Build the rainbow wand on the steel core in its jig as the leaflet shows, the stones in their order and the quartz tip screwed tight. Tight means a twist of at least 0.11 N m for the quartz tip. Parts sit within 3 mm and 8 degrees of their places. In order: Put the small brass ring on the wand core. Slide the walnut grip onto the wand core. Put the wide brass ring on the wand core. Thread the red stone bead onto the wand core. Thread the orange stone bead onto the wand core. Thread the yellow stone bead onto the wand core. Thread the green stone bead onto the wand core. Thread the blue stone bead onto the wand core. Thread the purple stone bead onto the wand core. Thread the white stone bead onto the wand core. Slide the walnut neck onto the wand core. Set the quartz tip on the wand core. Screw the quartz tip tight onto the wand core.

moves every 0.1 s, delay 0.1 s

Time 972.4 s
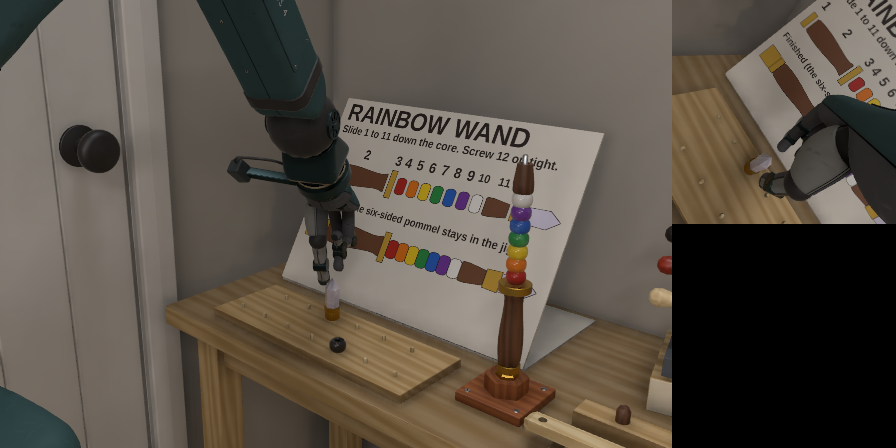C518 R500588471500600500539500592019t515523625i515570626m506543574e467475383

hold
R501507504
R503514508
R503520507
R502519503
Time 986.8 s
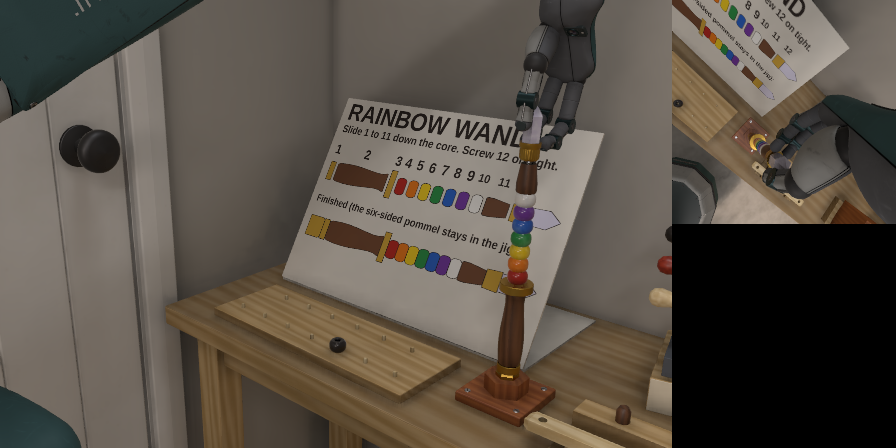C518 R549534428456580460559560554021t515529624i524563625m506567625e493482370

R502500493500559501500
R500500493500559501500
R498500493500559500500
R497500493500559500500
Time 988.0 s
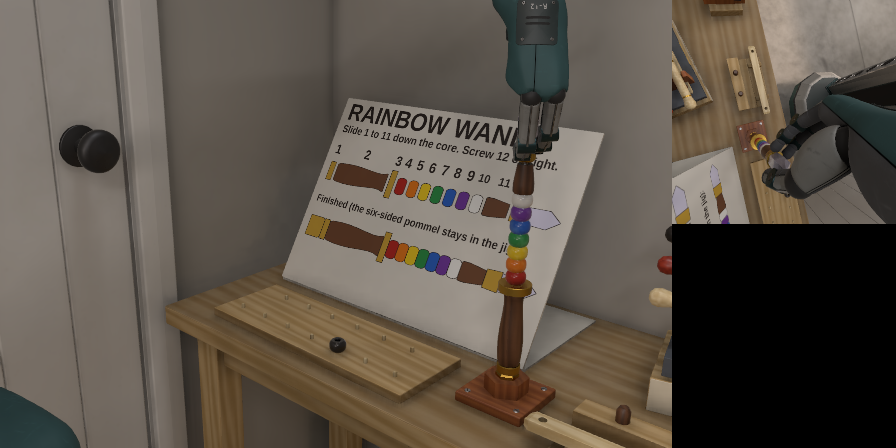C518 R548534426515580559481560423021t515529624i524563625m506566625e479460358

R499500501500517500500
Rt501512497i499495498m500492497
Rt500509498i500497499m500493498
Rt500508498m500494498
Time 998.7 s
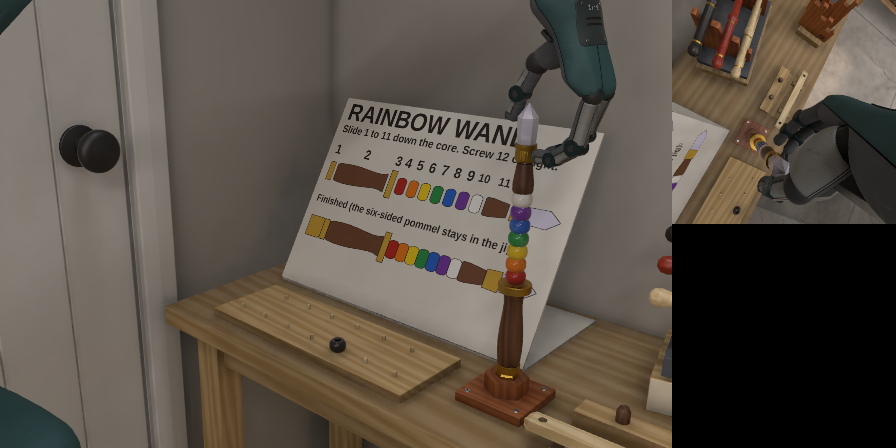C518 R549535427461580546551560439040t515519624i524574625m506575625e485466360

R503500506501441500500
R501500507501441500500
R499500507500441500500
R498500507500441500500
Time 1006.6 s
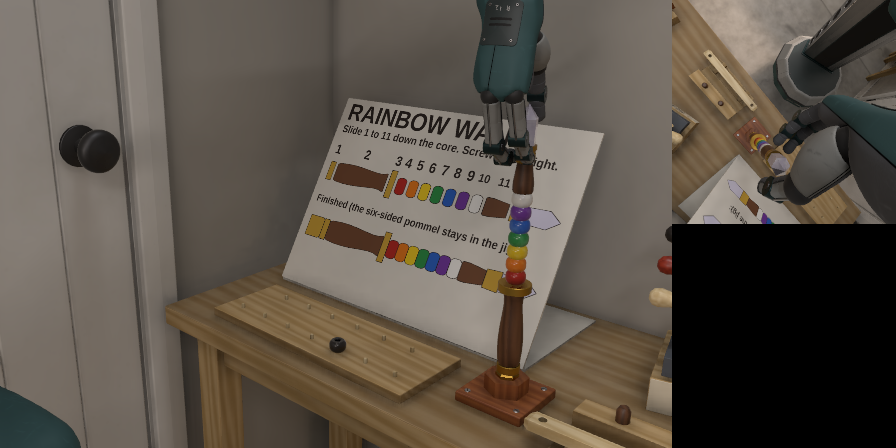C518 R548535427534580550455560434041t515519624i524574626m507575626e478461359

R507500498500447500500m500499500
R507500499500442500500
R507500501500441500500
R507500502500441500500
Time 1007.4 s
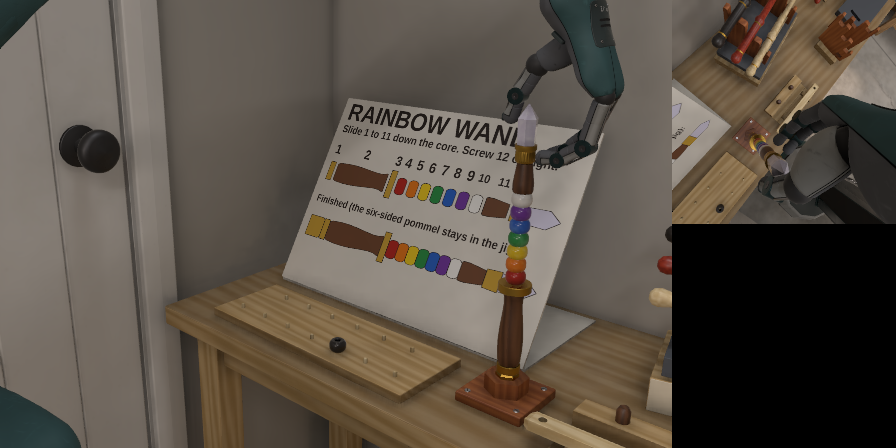C518 R549535427452580537563560451039t515519624i524574626m507574626e487468361

R501500507501441500500
R500500507501441500500
R498500506500441500500
R496500506500441500500
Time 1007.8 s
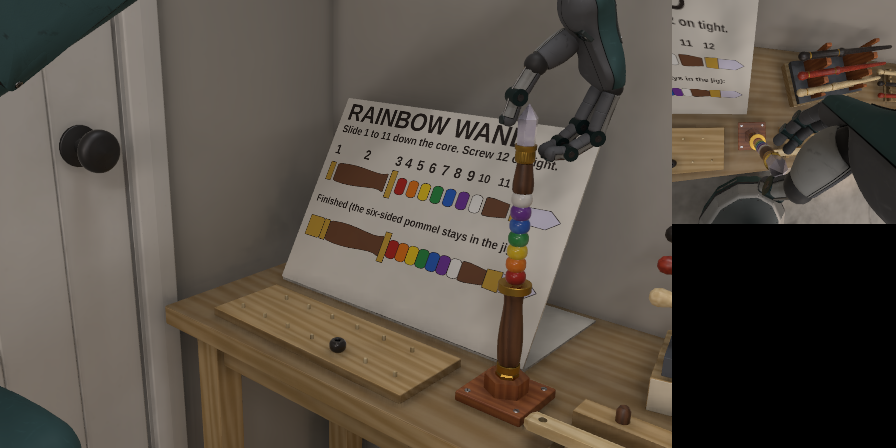C518 R549535428442580482576560523039t515519624i524574626m507574626e493479368

R495500505500442500500
R495500504500442500500
R494500503500441500500
R493500502500441500500
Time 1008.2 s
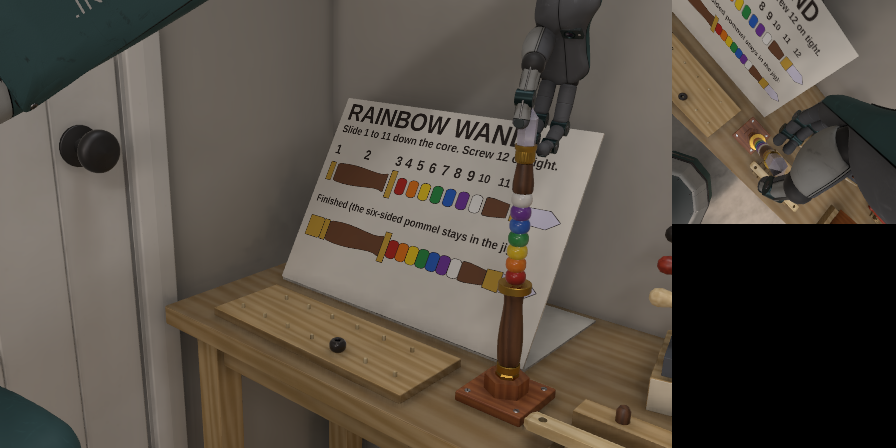C518 R549535429470580448540560569039t515519624i524574626m507574626e493483372

R492500500500441500500
R493500498500442500500
R494499497500441500500
R494499496500441500500
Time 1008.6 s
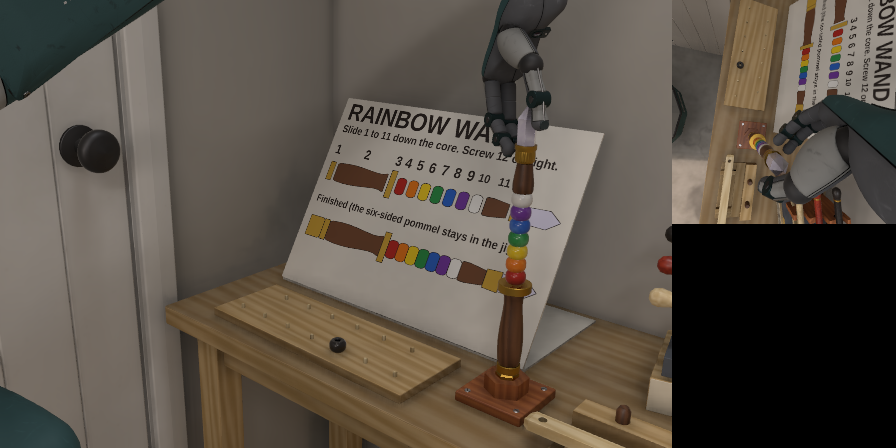C518 R548535428519580443475560576039t515519624i524574626m507574626e488479372

R495499495500441500500
R496500494500441500500
R498500493500441500500
R499500493499442500500
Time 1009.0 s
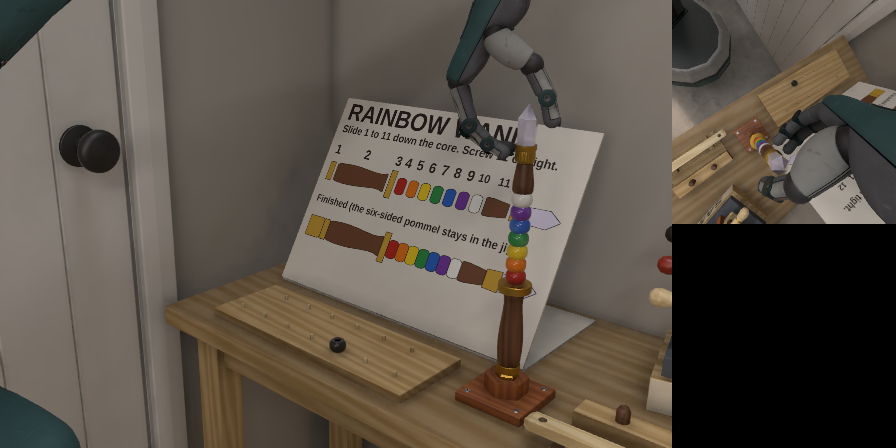C518 R547535428558580483424560523039t515519624i524574626m507574626e481467366

R501499493499442500500
R502500494499441500500
R502500495500455500500
R501500498500479500500
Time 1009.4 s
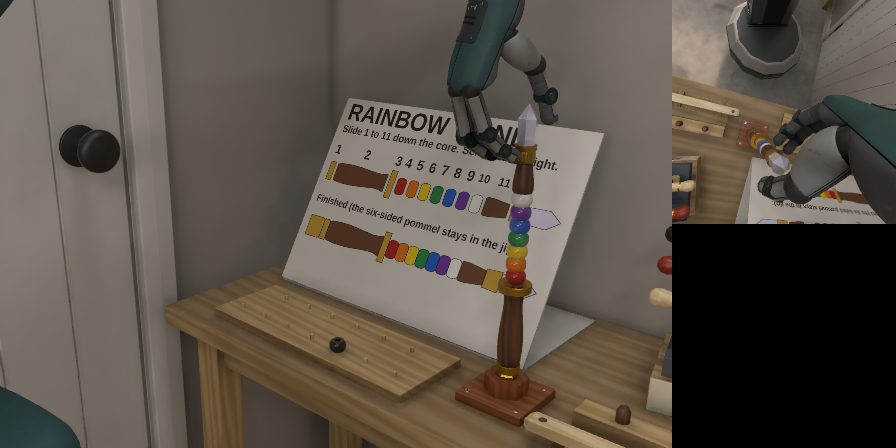C518 R547535427554580526428560465039t515519624i524574626m507574626e478462362

R500500500500495500500
hold
Rt500501500i500497500m500498500
Rt500505500i500494500m500494500
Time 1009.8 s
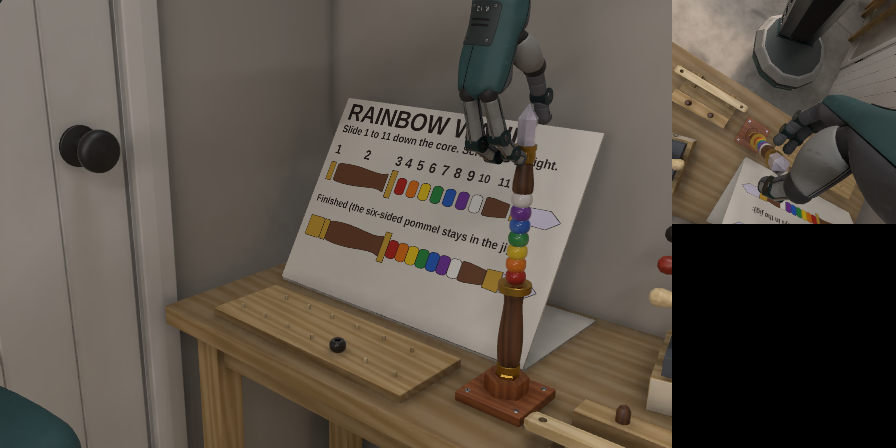C518 R547535427548580536436560452039t515519624i524574626m507574626e478461361

Ri500493500
Rt500505500i500493500m500494500
Rt500505500i500493500m500494500
Rt500504500i500493500m500494500
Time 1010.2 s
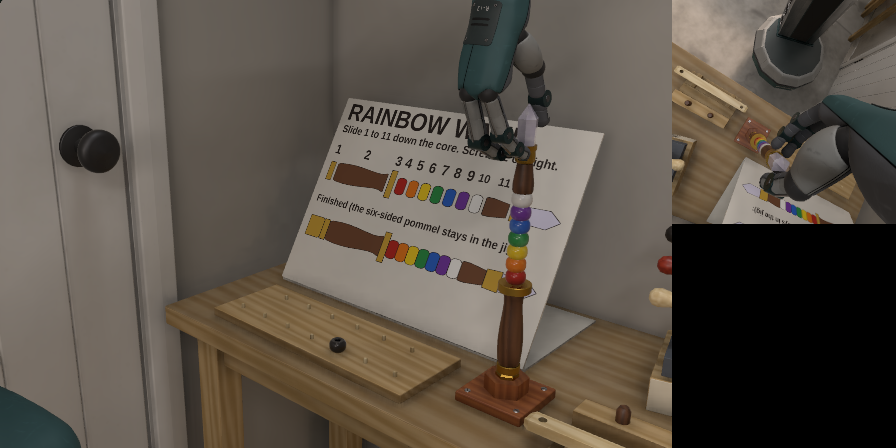C518 R547535427549580536436560453028t515524624i524567626m507568626e478461361

Rt500499500i500493500m500499500
Rt500505499i499497499m500497499
Rt501512497i499496498m500495497
Rt501514497
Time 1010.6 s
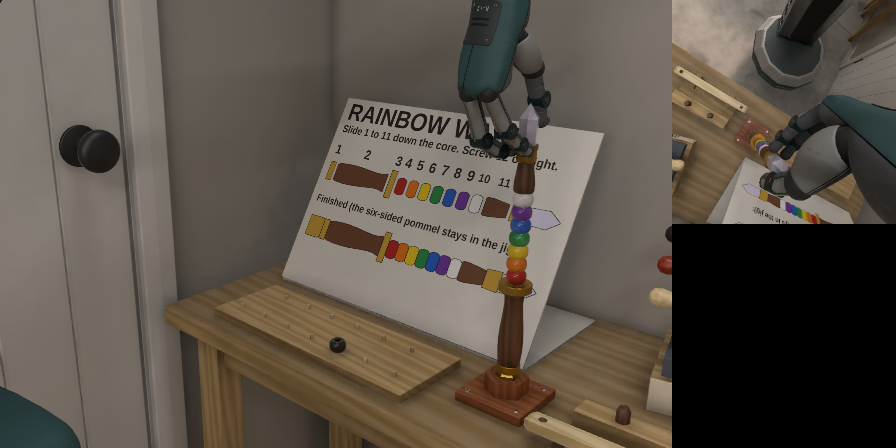C518 R547535427548580536436560453024t515524625i524562626m507565626e478461361

Ri499496498
R500499502500515500500t501513497i499494498m499492497
R499500505500538500500t501514497i499492498m499490497
R498500507500553500500t501515496
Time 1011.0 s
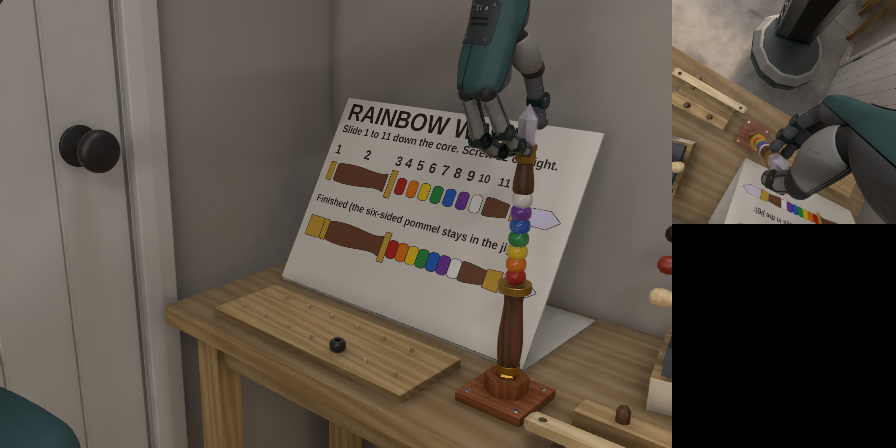C518 R547535427551580532432560457022t515527624i524563625m507566626e478462362

R499500507500558500500t502515496i498491498m500490497
R501500507500559499500
R503500507501559499500
R504500506501559499500
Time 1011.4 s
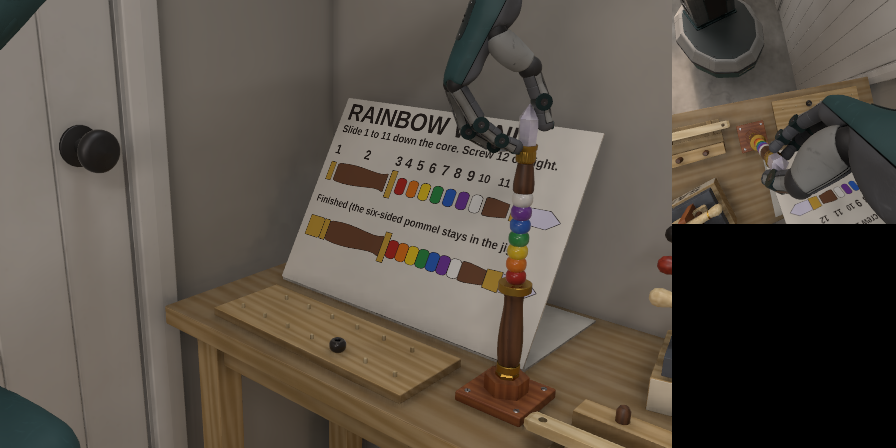C518 R547535428558580485422560518021t515527624i524562626m506565626e481468368

R505500505500559499500
R506500504500559500500
R507500502500559500500
R507500500500559499500
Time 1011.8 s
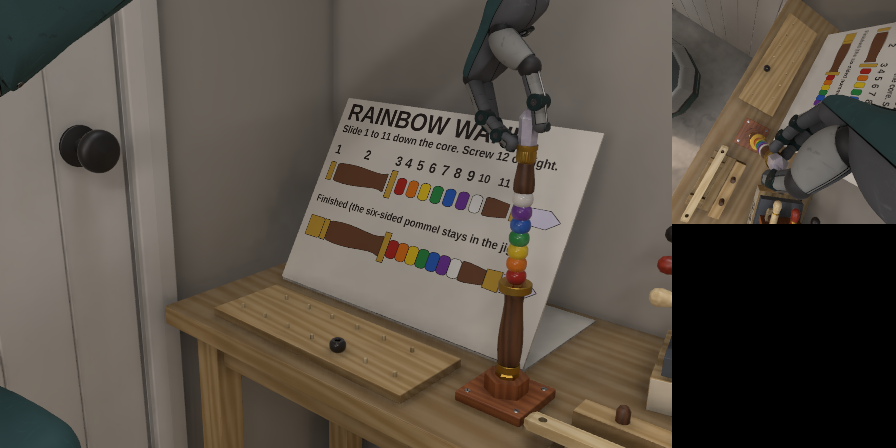C518 R548535429528580446463560570021t515527624i524562626m506565626e487478373

R507500499500558499500
R507500498500559500500
R506500497500559500500
R505500496500559500500
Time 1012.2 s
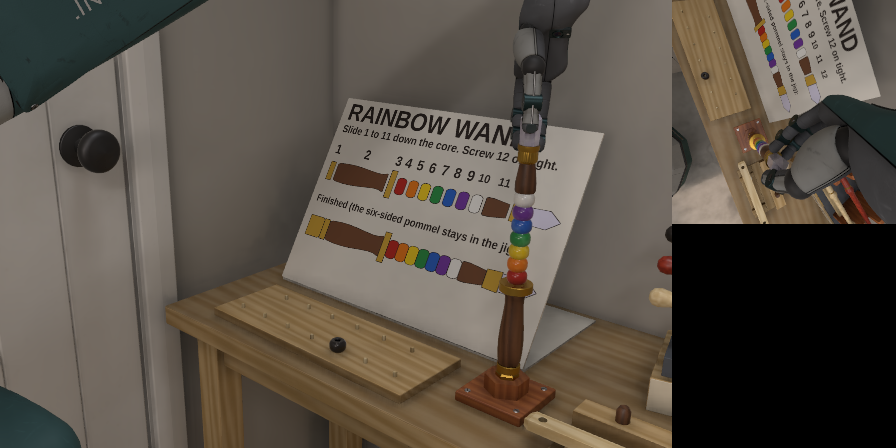C518 R549535429478580444529560575021t515527624i524562626m506565626e492483373

R504500494500559500500t501513497i498493498m500492497
R503500493500559500500t501511498i499494498m500493498
R501500493500559501500
R500500493499559501500t501511497
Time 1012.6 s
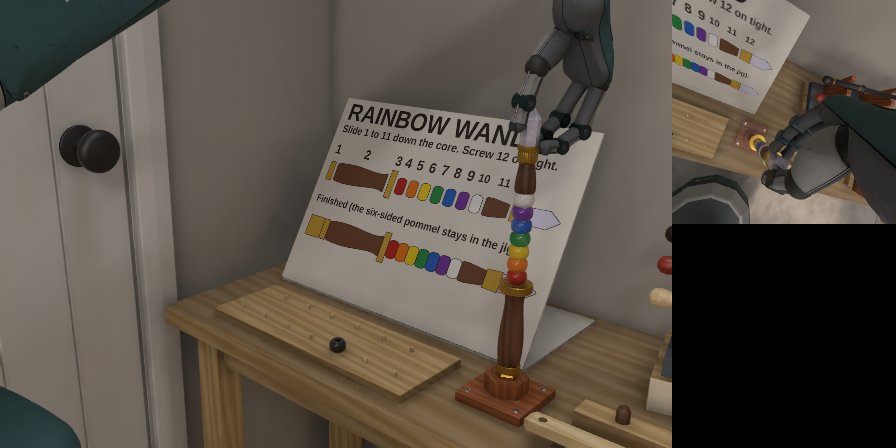C518 R550535428444580480575560528021t515527624i524562626m506565626e492478367

R499500493500558501500
R498500493500558500500
R496500494500559500500
R494500495500559501500t501513497
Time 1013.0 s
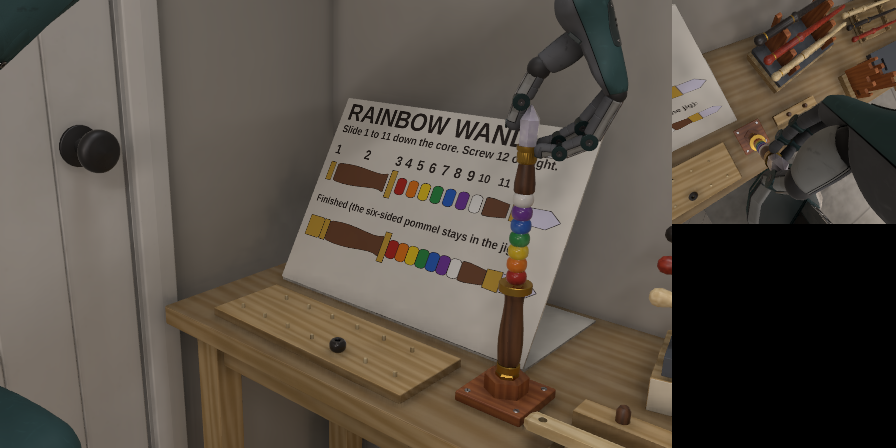C518 R549535427447580529571560462021t515526624i525561626m506564626e488469362

R494500497500559501500t502514496i498494498m500493497
R494500498500559500500t502515496
R493500499500559500500t502516496i498493498m500492497
R493500501500559500500t502516496
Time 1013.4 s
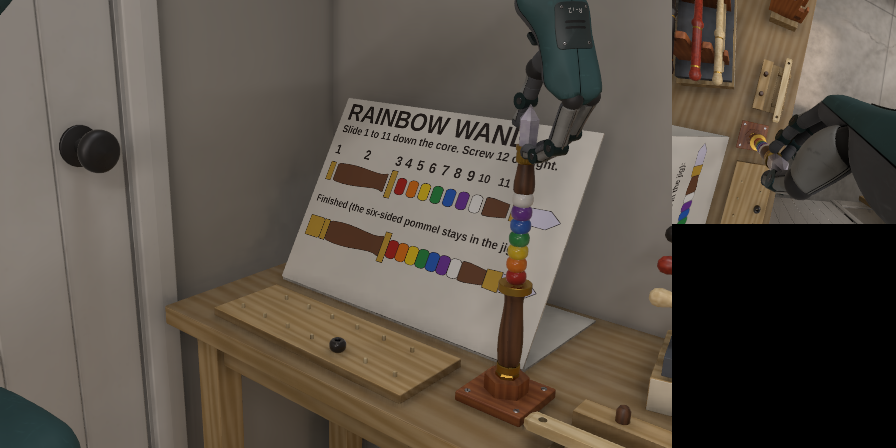C518 R549535426487580559518560422021t515527624i524562626m506565626e482462358

R493500502500559500500
R495500503500544500500m500491497
R498500501500521500500
hold
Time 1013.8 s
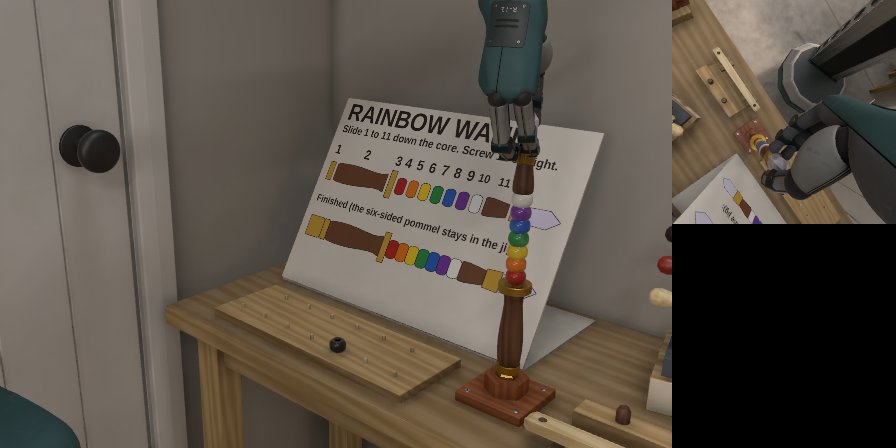C518 R547535427532580551458560432021t515527624i524562626m506565626e478461359

hold
Rt501515496
Rt501507499i499496499m500496499
Rt500499500i500501500m500501500
Rt500498500i500502500m500503500
Rt500496500i500504500m500505500
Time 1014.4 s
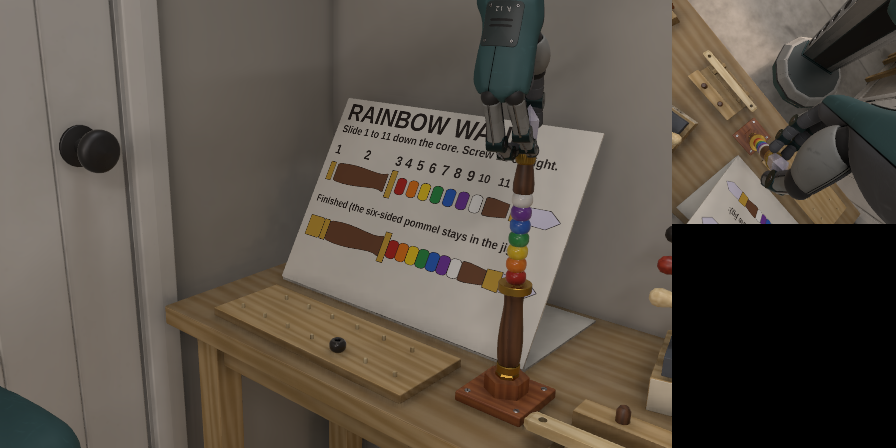C518 R548535426534580549455560434023t515526625i524563626m506565626e478461360

Rt500491500i500512500m500510500
Ri500514499
Rt500497500i500508500m500505500
Rm500501500
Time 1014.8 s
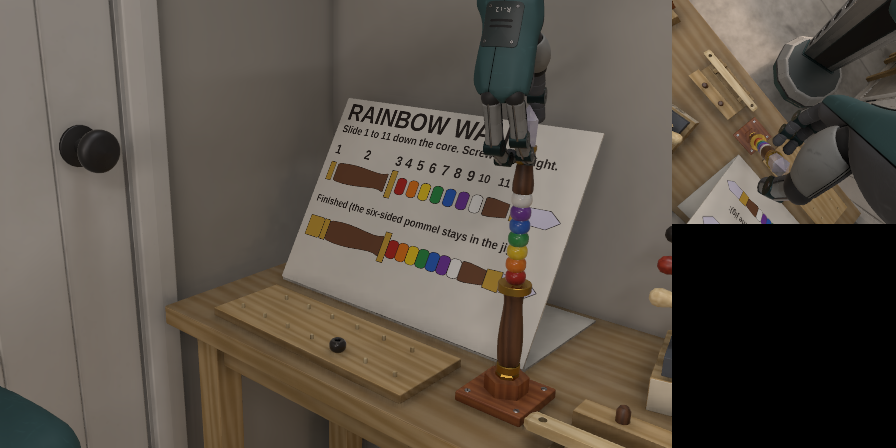C518 R548535427534580550455560434042t515518625i524575625m506575626e478461359

Ri500498500
hold
R502500500500486500500
R504500499500464500500
R506500498500449500500
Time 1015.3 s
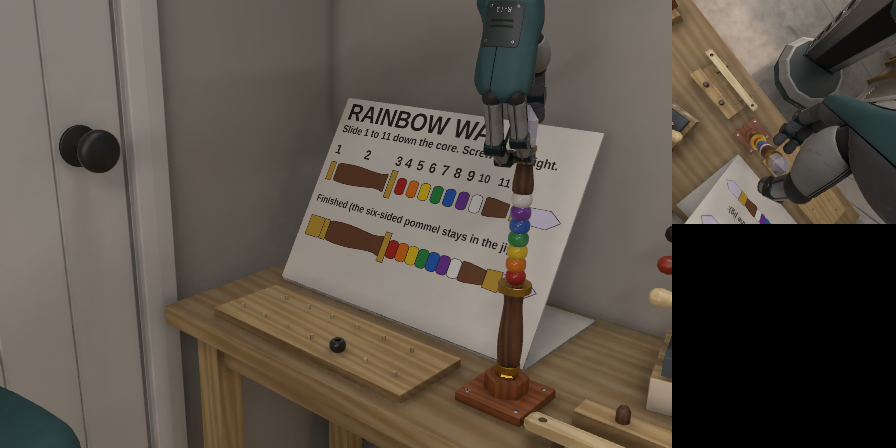C518 R548535427530580552460560431040t515519625i524574625m506575626e478461359

R507500498500444500500
R507500500500443500500
R507500502500443500500
R506500503500443500500
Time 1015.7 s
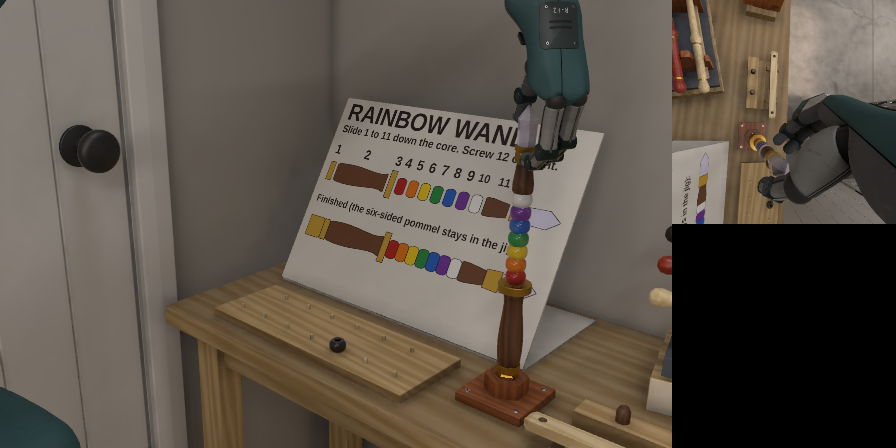C518 R549535427480580556527560425040t515519625i524574625m506575626e483464359

R505500505500443500500
R504500506501443500500
R503500506501443500500
R501500506501443500500
